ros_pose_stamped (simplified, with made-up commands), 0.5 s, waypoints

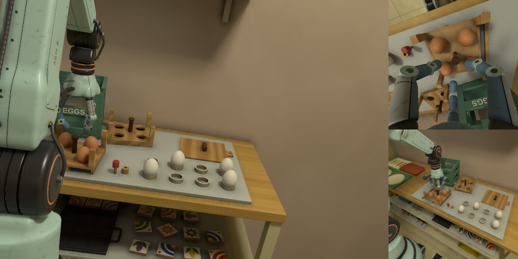R 386 0 115, 0 -1 -100, 75 67 0, 52, tips 0 -34 147, 29 17 147, -29 17 147. Base. Camera -518 -192 488, 93 -13 -35, -7 -98 18
pose: {position: {x: 0.3862, y: -0.0004, z: 0.1149}, orientation: {x: 0.408, y: 0.913, z: -0.002, w: 0.004}}
gripper: {position: 0.0515}
thumb: {thumb_x: 0.0000, thumb_y: -0.0338, thumb_z: 0.1465}
index: {index_x: 0.0293, index_y: 0.0166, index_z: 0.1468}
middle: {middle_x: -0.0292, middle_y: 0.0171, middle_z: 0.1467}
base: {forward: 0.0000, left: 0.0000, turn_left: 0.000}

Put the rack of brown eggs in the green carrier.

pose: {position: {x: 0.3781, y: 0.0088, z: 0.1060}, orientation: {x: 0.412, y: 0.911, z: -0.001, w: 0.003}}
gripper: {position: 0.0472}
thumb: {thumb_x: 0.0000, thumb_y: -0.0278, thumb_z: 0.1465}
index: {index_x: 0.0238, index_y: 0.0136, index_z: 0.1468}
middle: {middle_x: -0.0242, middle_y: 0.0142, middle_z: 0.1467}
base: {forward: 0.0001, left: -0.0001, turn_left: 0.000}
